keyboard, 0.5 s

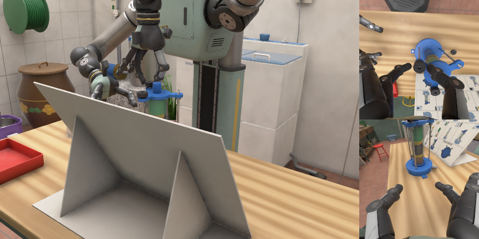R -179 344 1019, 57 35 -74, -79 0 -61, 70, tips 0 -45 145, 23 101 130, 0 43 147, -23 102 129. L -77 229 907, 1 100 0, 78 -1 -63, 32, tips 0 26 145, 23 -100 132, 0 -24 147, -23 -99 132. Camera 438, 1 35 94, 100 -2 0

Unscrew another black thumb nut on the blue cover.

L> i1 e59 x1 index 0 -1 -2 ring 0 -1 -2
